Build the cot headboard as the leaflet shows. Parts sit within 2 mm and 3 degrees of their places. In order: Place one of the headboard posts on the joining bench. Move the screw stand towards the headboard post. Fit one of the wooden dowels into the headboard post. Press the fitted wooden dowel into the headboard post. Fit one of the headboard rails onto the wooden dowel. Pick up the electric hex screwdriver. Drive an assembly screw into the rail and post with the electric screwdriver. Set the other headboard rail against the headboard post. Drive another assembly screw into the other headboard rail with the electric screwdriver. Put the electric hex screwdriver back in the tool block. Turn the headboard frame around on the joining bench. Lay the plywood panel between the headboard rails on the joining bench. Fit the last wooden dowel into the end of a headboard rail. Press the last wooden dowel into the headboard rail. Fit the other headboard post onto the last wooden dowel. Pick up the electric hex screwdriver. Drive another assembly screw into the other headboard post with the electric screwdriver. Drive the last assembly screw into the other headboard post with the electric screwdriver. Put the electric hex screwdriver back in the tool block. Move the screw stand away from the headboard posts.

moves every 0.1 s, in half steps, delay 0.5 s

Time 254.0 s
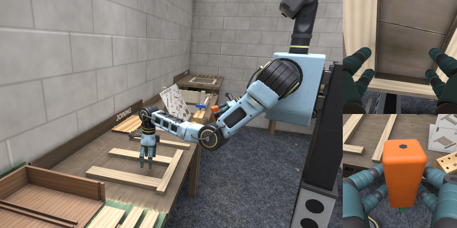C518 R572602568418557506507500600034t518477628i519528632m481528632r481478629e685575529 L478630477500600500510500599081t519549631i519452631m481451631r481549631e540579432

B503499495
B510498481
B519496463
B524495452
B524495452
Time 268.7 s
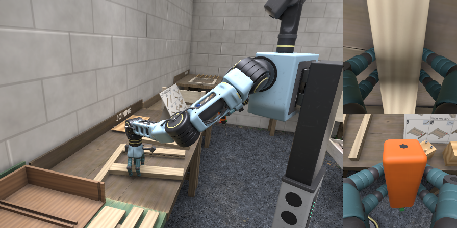C518 R584602584421557520524500597034t519478628i519528632m481528632r481478629e689575527 L462645479503600501485501401052t519533630i519465631m481465631r481533631e510568425

hold
L497496500
hold
hold
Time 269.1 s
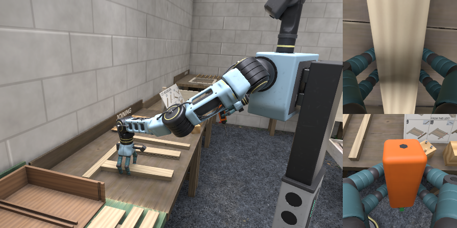C518 R584602584421557520524500597034t519478628i519528632m481528632r481478629e689575527 L452645482501600501476501403052t519533630i519465631m481465631r481533631e508565435

hold
L501502499t499468489i501550476m501550476r501451475
Lt500488498i500520496m500520496r500481496
Lt500501500i500499500m500499500r500501500
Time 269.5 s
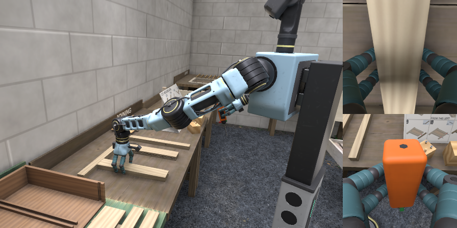C518 R584602584421557520524500597034t519478628i519528632m481528632r481478629e689575527 L448645484500600501471501404052t519533630i519465631m481465631r481533631e507563443

Lt501503500i500497500m500497500r500503500
L504500499t500504500i500495500m500495500r500504500
Lt500514500i500487500m500487500r500514500
Lt500515500i500487500m500487500r500515500
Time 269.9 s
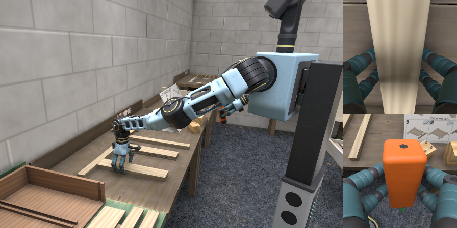C518 R584602584421557520524500597034t519478628i519528632m481528632r481478629e689575527 L448646484500600501471501404052t519533630i519465631m481465631r481533631e507562443

L503498497t500510501i500492500m500492500r500510500
Lt500502501i500498500m500498500r500503500
hold
L501494499
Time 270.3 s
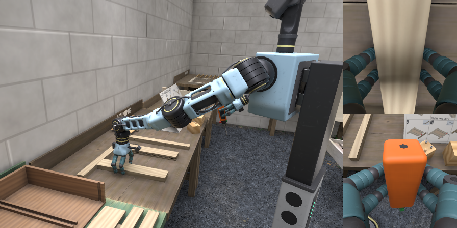C518 R584602584421557520524500597034t519478628i519528632m481528632r481478629e689575527 L448646484500600500472500404061t519537630i519461631m481461631r481538631e507562444

L501468499
L501440499
L501420496
L503416494
L504436496
